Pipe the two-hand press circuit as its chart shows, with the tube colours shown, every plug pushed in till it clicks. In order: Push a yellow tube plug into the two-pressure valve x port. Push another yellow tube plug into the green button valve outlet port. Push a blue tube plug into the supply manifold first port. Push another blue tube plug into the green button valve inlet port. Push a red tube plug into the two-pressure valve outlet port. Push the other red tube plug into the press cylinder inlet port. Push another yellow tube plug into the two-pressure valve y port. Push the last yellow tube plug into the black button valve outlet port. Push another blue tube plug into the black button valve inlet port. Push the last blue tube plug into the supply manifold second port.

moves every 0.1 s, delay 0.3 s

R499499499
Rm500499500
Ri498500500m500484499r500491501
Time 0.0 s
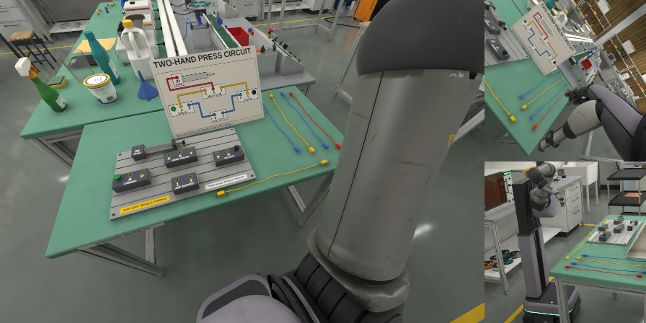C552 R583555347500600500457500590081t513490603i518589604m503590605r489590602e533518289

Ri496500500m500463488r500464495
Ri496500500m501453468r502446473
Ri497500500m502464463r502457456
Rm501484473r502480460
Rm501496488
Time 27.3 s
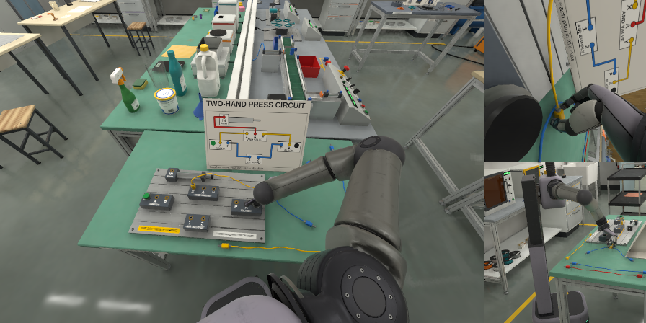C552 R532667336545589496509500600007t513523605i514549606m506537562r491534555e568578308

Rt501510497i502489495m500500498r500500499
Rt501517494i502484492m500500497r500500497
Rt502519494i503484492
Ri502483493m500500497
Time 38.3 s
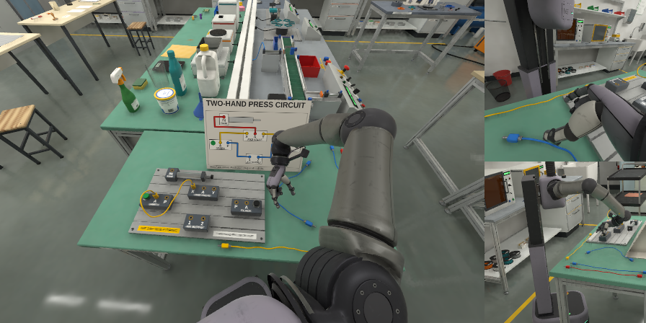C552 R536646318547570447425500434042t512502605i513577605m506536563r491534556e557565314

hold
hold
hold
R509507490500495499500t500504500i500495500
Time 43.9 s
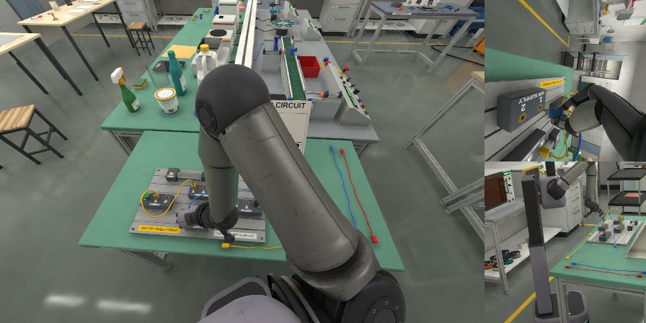C552 R453646305478574563406500467004t513525605i514546605m506538553r491536547e493539296

hold
Rt500510497i502490496
hold
hold
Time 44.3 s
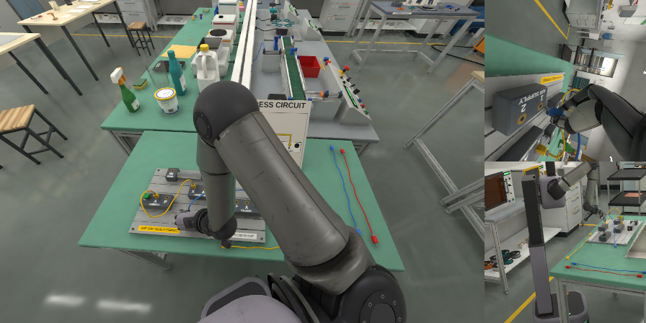C552 R452648306477570568405500468004t516525604i513547606m506538553r491536547e491543298

hold
R500500500
Rt499510497
hold
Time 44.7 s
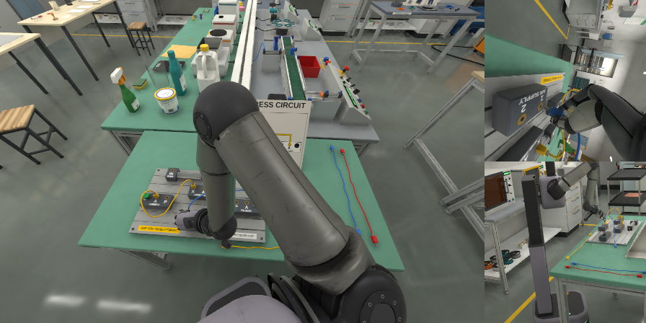C552 R452648306477570568405500468004t516525604i514547606m506538553r491536547e491543298

R500500500
hold
hold
hold
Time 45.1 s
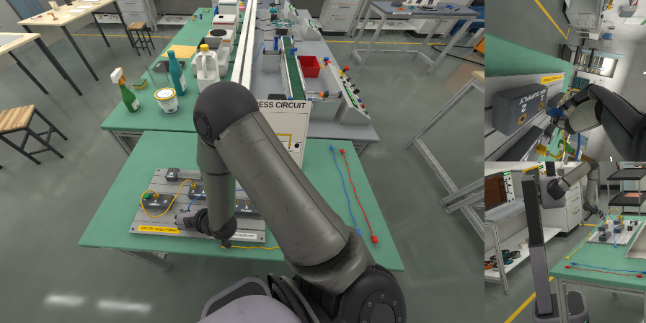C552 R452648306477570568405500468004t515525604i514547606m506538553r491536547e491543298

R499501499503500499500e498504501
R498503499505500499500e496507501
R497504498507500499500e494510502
R496505499507500499500t498510497e494511502
R497505499505500499500e495510502
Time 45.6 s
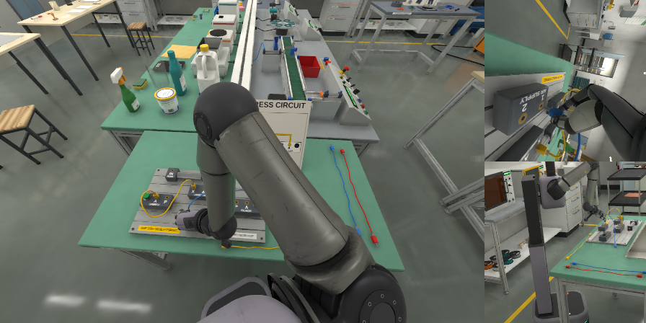C552 R452648306478568570405501468004t515525604i514547606m506538553r491536547e491544299

R498505499e497509502
R499506499e500508505
R500506499e503509507
Re504507506
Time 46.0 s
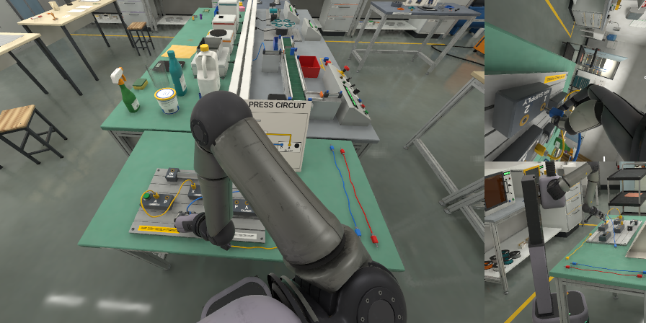C552 R451650306478564574405504468004t514525604i514547606m506538553r491536547e489547299

hold
hold
Rt501512497i502487495
Rt501514496i502485494
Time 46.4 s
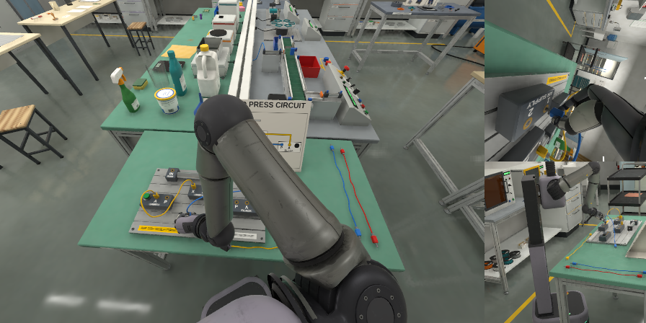C552 R451651306478564574405504469004t513526604i514547606m506538553r491536547e490549301

Rt502516495i503483493
R501502500t502520493i504479491
R501506500t502524491i505475488
R501509500t503527488i506473485
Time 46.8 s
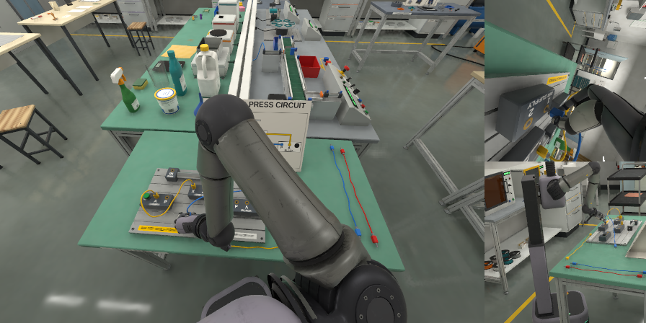C552 R451651306478564574405504468004t513526604i513547606m506538553r491536547e490549301

R502510500t503529486i506470482
R502510501
R503510501t504528487
R503510502
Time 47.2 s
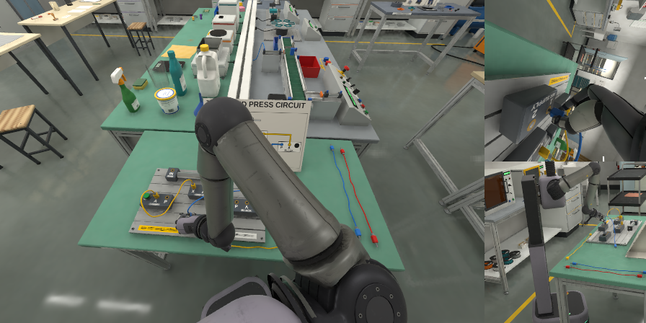C552 R452653306478563574405504468003t513527604i513547606m506538553r491536547e489551302

R503509502
R503508502
R504506502
R504506502
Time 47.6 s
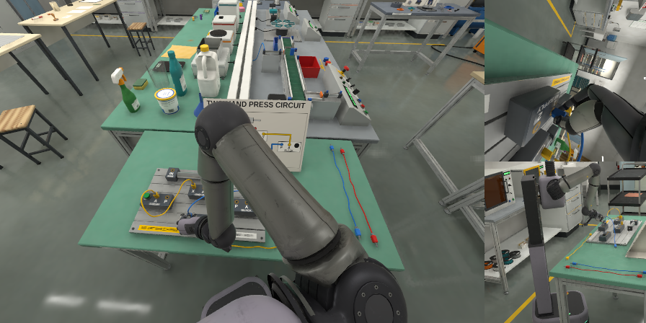C552 R452655306478563574405504468002t511528604i513548606m506538553r491536547e489553303

Rt508527488i507469482
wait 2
R501503501t504514495i503483493
R499500501t499500500i500499500
R499499500t500498500i500501500
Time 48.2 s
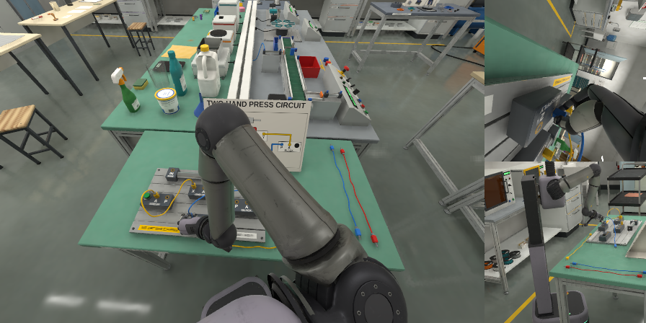C552 R452655306477563574405503468002t511528604i513548606m506538553r491536547e489554303

R498498500t500497500i500502500
R499497498t501497499i500503499
R500496495t501493500i500509499m500500502r500499502
R502495491t501492500i499510499m500497504r500499504
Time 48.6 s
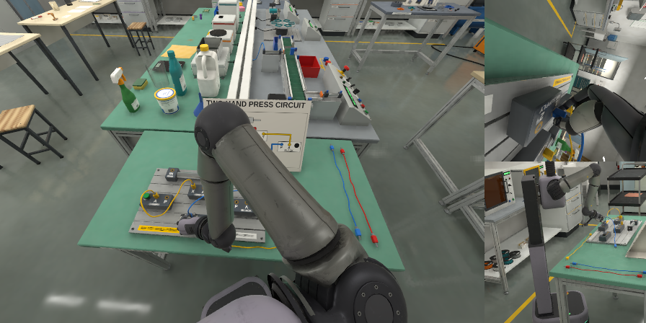C552 R452655306478564574405504468006t510526604i513551606m506538553r491536547e489553302

R503493488501501500500t501496501i499506500m500499506r500498505
R502489487500502499500t501499501i500502500m500500505r500499505
R500483487499505498500m499501505r500499504
R498475488496510497500r500500503
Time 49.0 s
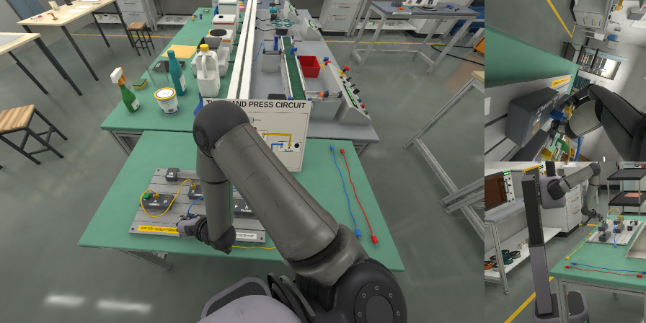C552 R452653303479564574405504469017t511519604i512560605m506536557r491535551e488552301

R497470490494515495500e511466487
R497468494492518494500m500500502
R499470499490519494500
R501473504489520495500
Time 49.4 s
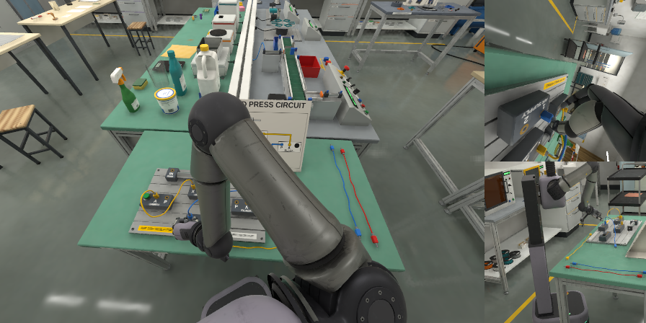C552 R452646300488567574403507478016t512519604i513560606m505536561r491534555e490544297

R504476508489520495500
R506479512490520496500
R509482515490520497500
R513485519490521498500e520483496
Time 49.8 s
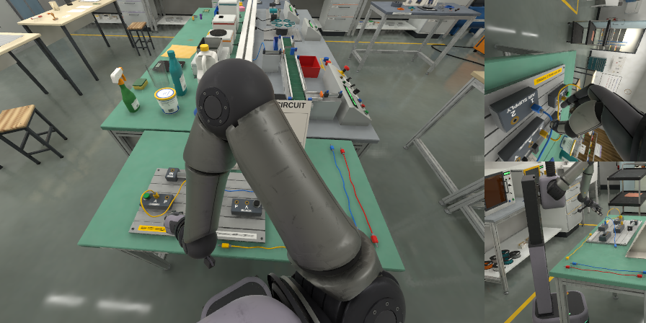C552 R453637300510575565401512501016t512519604i513560606m505536563r491534555e496532293

R516488522490522499500e521487499
R521492525491522499500e520491502
R524495526493521500500
R528497528494522501500
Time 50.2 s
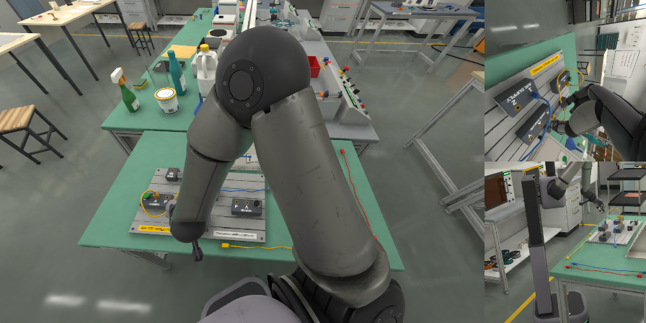C552 R458632306526582551404516523016t512519604i513560606m505536563r491534555e503525290

R532500528495522502500
R537502529496523503500
R541505529497523504500
R545508529499523504500e532507517
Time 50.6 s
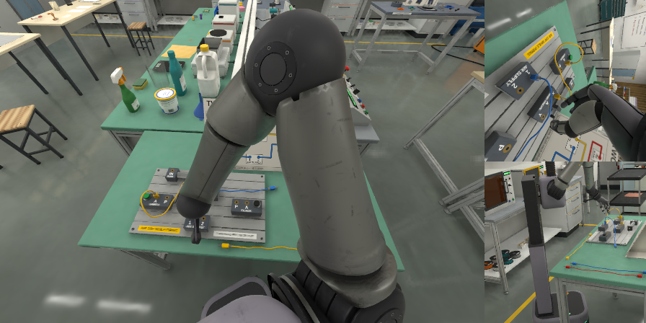C552 R468631315537586535413518546016t512519604i513560606m505536563r491534555e510524292

R549510528500522505500
R553513526502522505500
R557514524503522505500
R560516521504522505500
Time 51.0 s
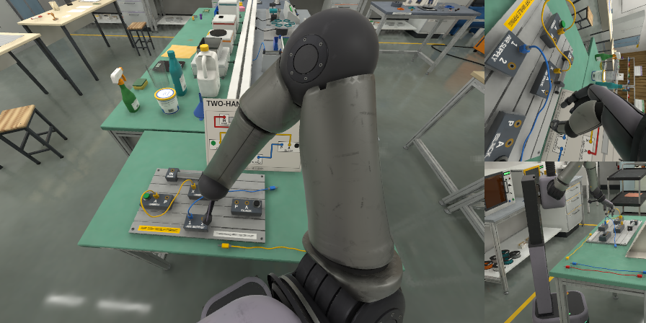C552 R483633325540589522428516567016t512519604i513560606m505536563r491534555e521525297

R561518517504521505500e546519515
R559518513505519504500e546521512
R555518509505516504500
R547517504505513503500
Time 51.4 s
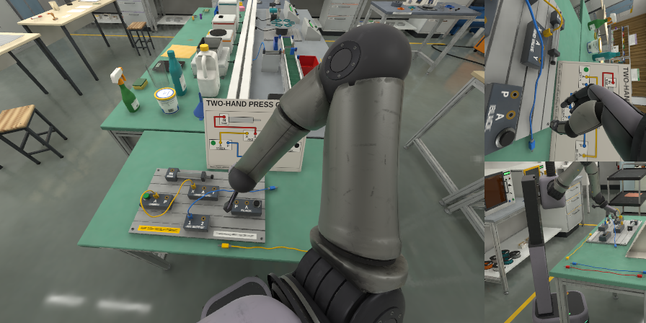C552 R504639333539591515447509584016t512519604i513560606m505536563r491534555e536530303

R539515501504510502500
R529513499503506500500
R520512499
R511508499502501499500
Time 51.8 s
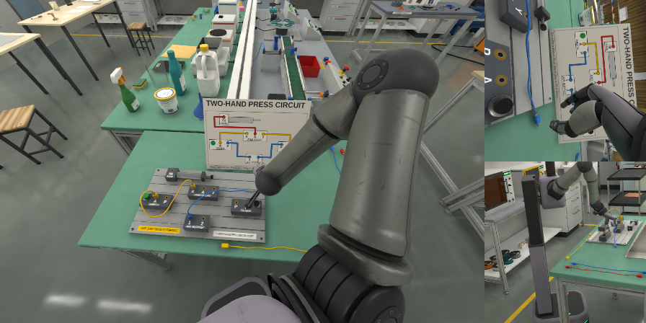C552 R521645335537592514462502592016t512519604i513560606m505536563r491534555e549537305

hold
hold
R499500499500500500500
hold
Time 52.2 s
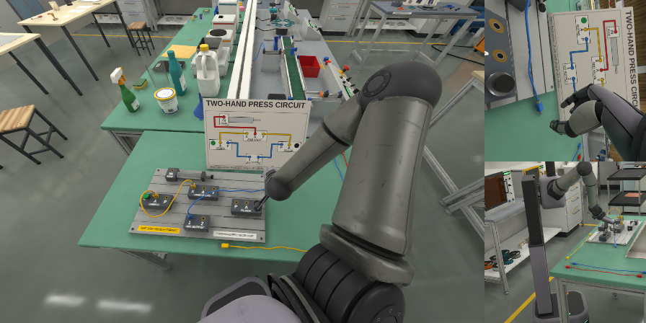C552 R526648335538591515464500593016t512519604i513560606m505536563r491534555e552540306

hold
R499512506500502501500
R499524512499504502500
R499534515499506502500
R499536514499506503500e497535517
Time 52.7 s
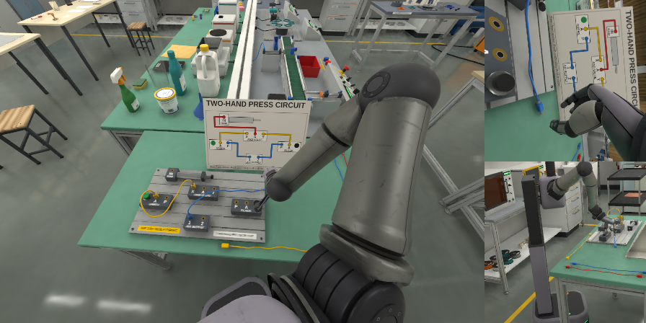C552 R526649335538591515465500594016t512519604i513560606m505536563r491534555e552541307

R499533510e498532514
R499527506e497527511
R499518502e497518507
R499510500e499510504
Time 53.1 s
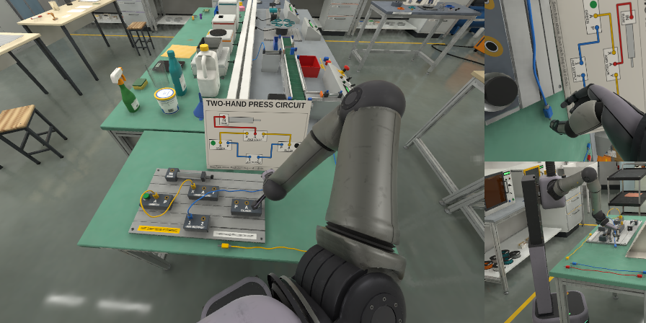C552 R526661340536593511471500596016t512519604i513560606m505536563r491534555e550552312

R499504500500500500500
hold
hold
R499499499
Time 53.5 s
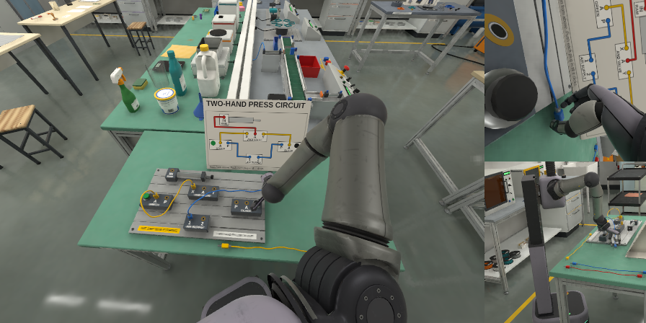C552 R526667341536593511471500596016t512519604i513560606m505536563r491534555e549557315

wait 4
R499498499
hold
hold
hold
R501500499t501504500i500495500
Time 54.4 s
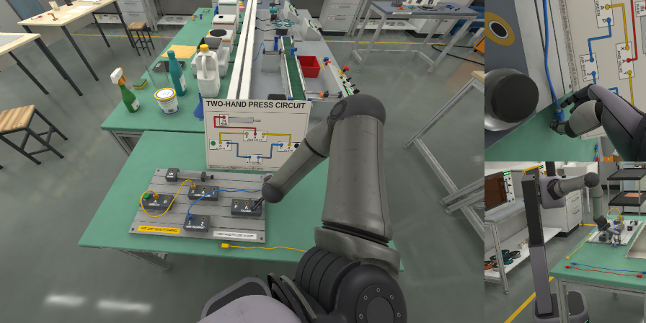C552 R526667341536593511472500596016t512519604i513560606m505536563r491534555e549557315

R501501499501501499500t501505500
Ri500494500
R500500499t500504500i500494500
R500499499500500500500t500504500i500494500
Rt500504500i501494500
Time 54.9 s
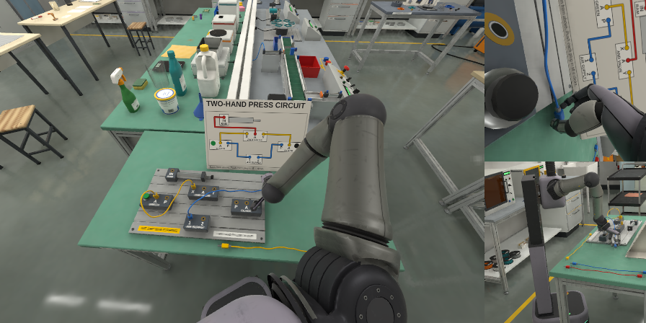C552 R526667341537592511472500596011t513523604i513556606m505536563r491534555e549558315

Rt500504500i501494500
Rt500503499i501495498
Rt501509497i502490496m500500498r500500499
Rt501516494i502484493m500500497r500500497
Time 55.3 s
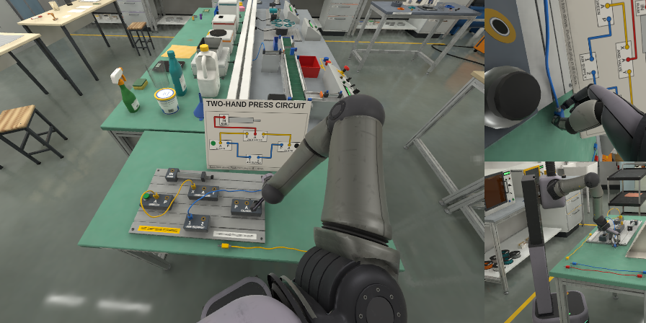C552 R526667341537592511472500596005t513526605i513550606m505536563r491534555e549558315

Rt501518493i502484493
Rt502517494m500500497
R499498499t503520493i504481492r500500498
R496492499500499500500t503525489i505476488m500500497r500500498
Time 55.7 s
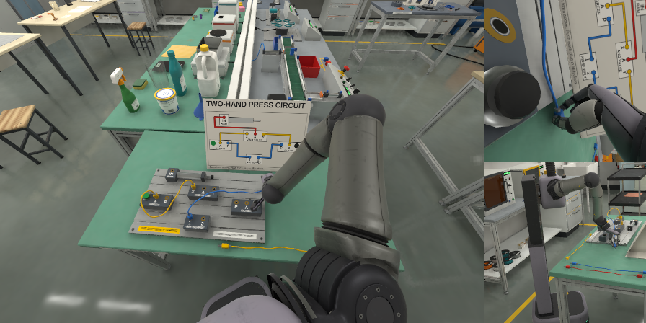C552 R526667341537592511472500596003t513527604i513548605m505536561r491534553e549558315

R492484499499498501500r500500498
R484477499497495503500t503526488i505475487m500500497r500500498
R476471499495493506500r500501498
R467467499492490510500t504525489m500500498r500501498
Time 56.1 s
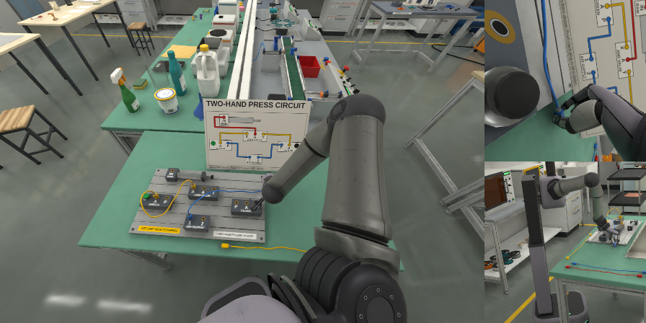C552 R526666341536592511472500596002t513528604i513548605m505537558r491534551e549556314

R461464499490489512500m500500498r500501498e505468482
R456463499488488514500
R453462499487488514500
R449462499486487514500m500501499r500501499
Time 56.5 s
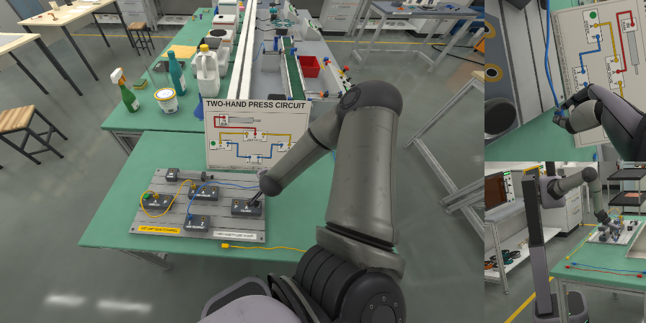C552 R517656340528596507463504593002t513528604i514548605m505537555r491535548e550545309

R447463499486487513500
R444465498486487513500
R443467497487487513500
R442470496487487513500
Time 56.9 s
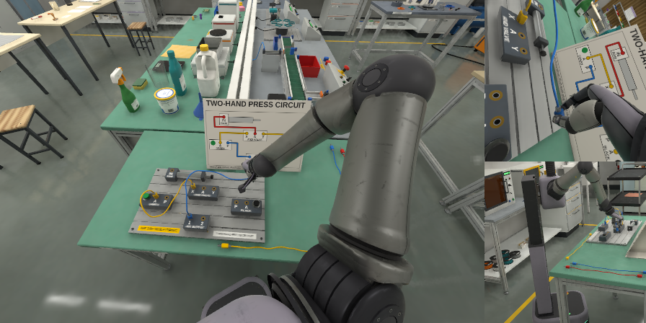C552 R500643340512599495449510585002t513528604i514548605m505537553r491536547e543533304

R442473495487487514500
R443477495487487514500
R445482494487487514500
R447488494486488514500e478515510
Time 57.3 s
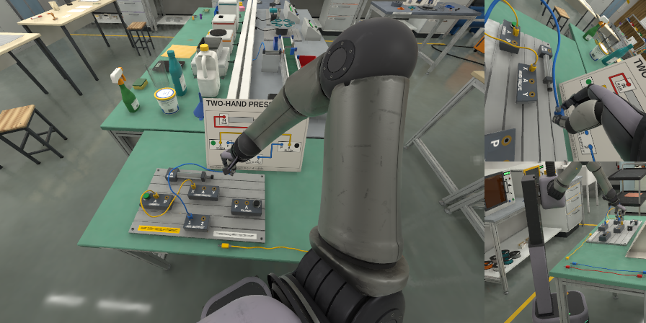C552 R481632339499598480434514574002t513528604i514548605m505538553r491536547e524526298

R449493493486489515500e482521515
R452498493486489515500
R454502493486490515500
R457508493485490514500
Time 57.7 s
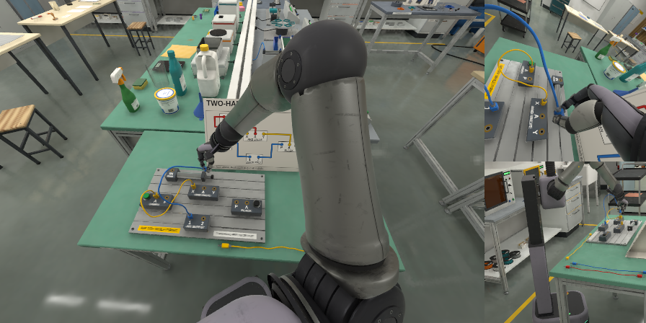C552 R461626337487592464422513561002t513528604i514548605m505538553r491536547e515530301

R459512493485490514500
R461517493484490513500
R462521492484491513500
R463527492483492512500
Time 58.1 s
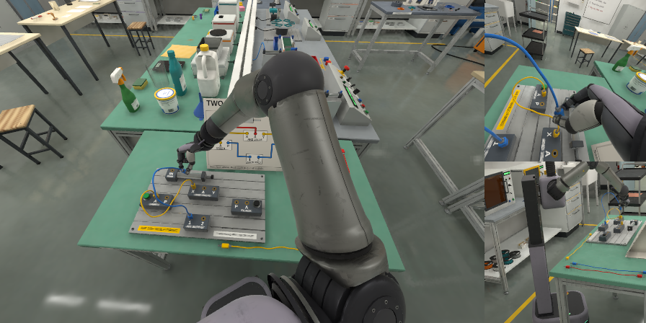C552 R445627334478581446413509549002t513528604i514548605m505538553r491536547e510542308

R465531491484492511500
R471533492485494510500
R477531492488497508500
R485527494492499505500
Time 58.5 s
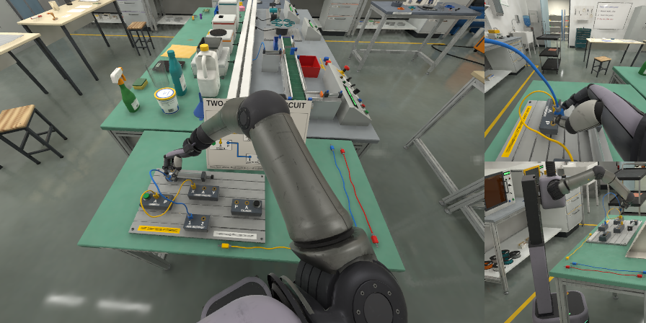C552 R432635332474565429407504537002t513528604i514548605m505538553r491536547e503563313

R491521496496500503500
R495513497
hold
hold
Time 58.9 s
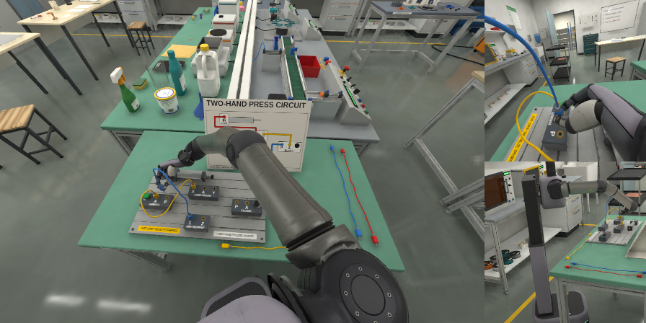C552 R425645329473552419405501533002t513528604i514548605m505538553r491536547e498582312

hold
hold
R502502497502500499500
R504504496503500499500
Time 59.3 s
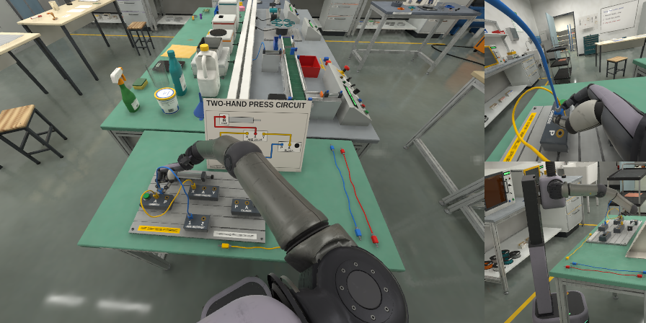C552 R424647329472552419405500533002t513528604i514548605m505538553r491536547e498585312

R506506495504500499500
R506506495504500498500
R504506495t505526488
R502505497
R500505498
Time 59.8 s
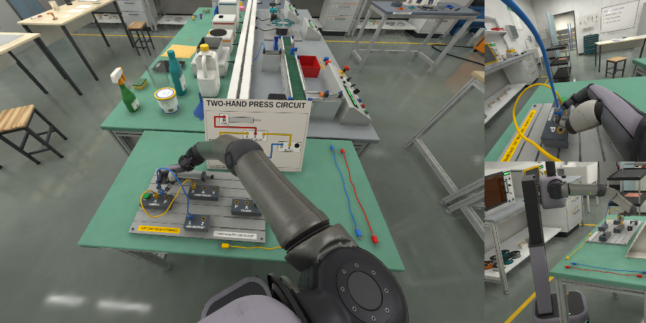C552 R425649328472554421406500533002t513528604i514548605m505538553r491536547e499582313

R500506499
hold
hold
hold
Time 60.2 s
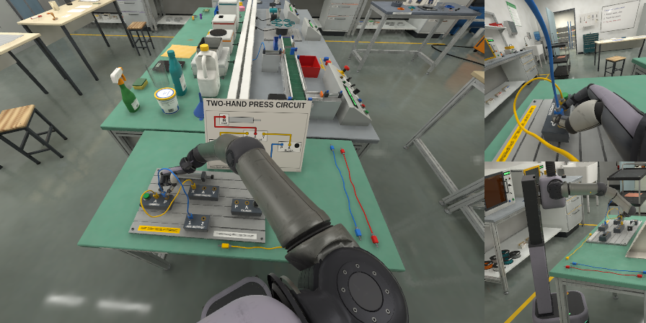C552 R426651327473556422405501533002t514528604i514548605m505538553r491536547e499583312

hold
R501504498t503527488i505473486
R501507498t504528486i506472484
R502510498t504529486
R502511498i506471484
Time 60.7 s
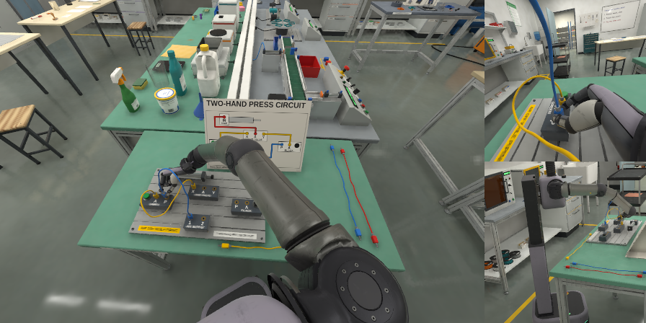C552 R426652328473556422405500533002t514528604i514548605m505538553r491536547e499584312

R503511498
R503512498
R503511498
R503510497t500527487
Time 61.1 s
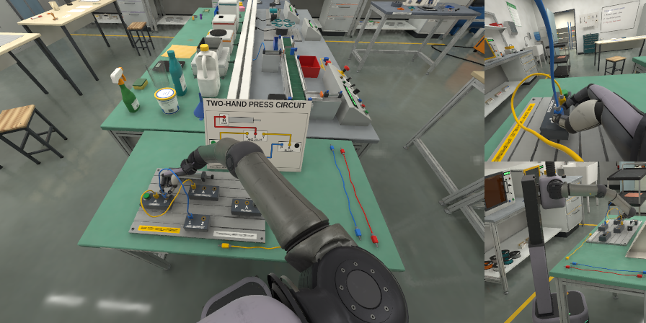C552 R426654328473556422406500533002t515529604i513548605m505538553r491536547e499586312

R504509497
R504507497500500499500
hold
hold
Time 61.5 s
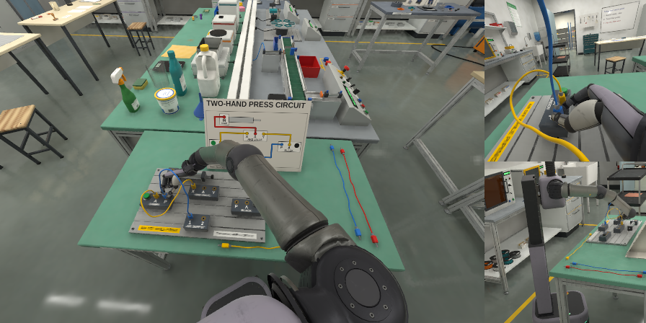C552 R426655328473556422406500533002t517529604i513549606m505538553r491536547e499587312

Rt498526487
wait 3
R501503497t499514495i503483493
R499500498t500499500i500499500
R499499498t500498500i500501500
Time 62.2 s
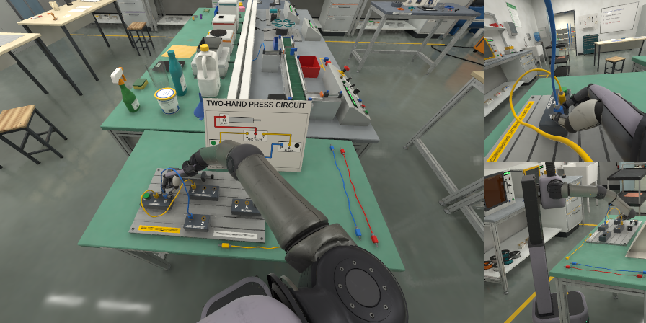C552 R426655328472556422406499533001t517530604i513550606m505538553r491536547e499587312

R498499499t500497500i499502500
R499497501t500497500i499503500
R501496503t499493500i499508499m500500502r500499502
R503495507t497483500i500515499m500501503r500498505
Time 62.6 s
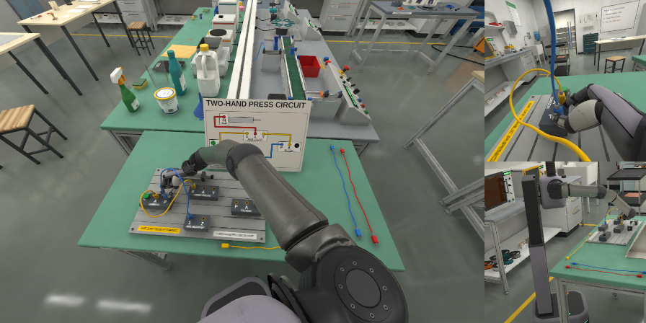C552 R426655327473556422406500533005t517527604i513552606m505538553r491536547e499587312

R504493510t497487500i500513499m500500504r500498506
R505489512501501500500i500508500m500500505r500499505
R505484512501503499500t498497500r500500504
R505475514504506498500m500499504
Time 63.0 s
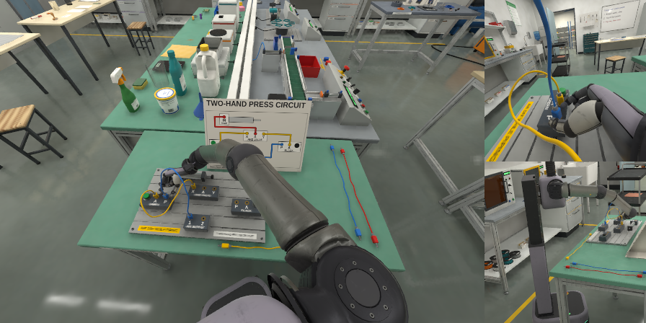C552 R427654330473556422406500533025t515514604i513565605m505538556r491534551e499587312

R505467515506509496500m500499503
R503458517508512494500r500500501e508440502
R500452516509515492500
R496450514509517491500
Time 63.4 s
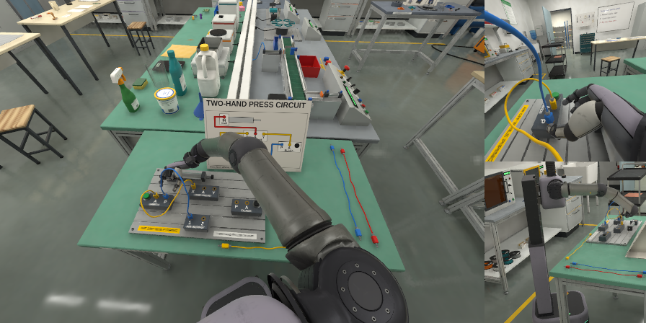C552 R428647335470559426408501539029t513511604i513567605m505537561r491534555e502578314

R493451509509518491500
R491456504509518492500
R491460498509519493500
R492467491509520494500
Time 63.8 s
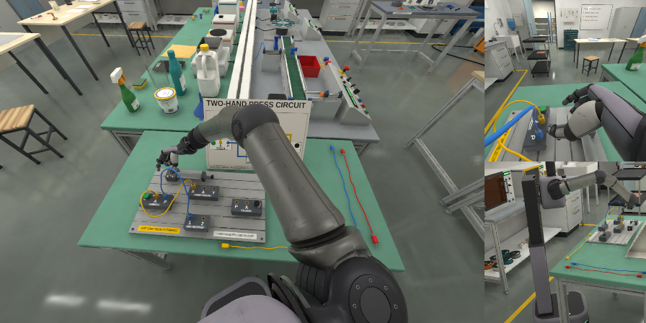C552 R427631341463570439417505556029t513511604i513567605m505537562r491534555e503556312

R495473485508520495500
R500482477508520495500
R505489472507519495500
R509493473505515496500
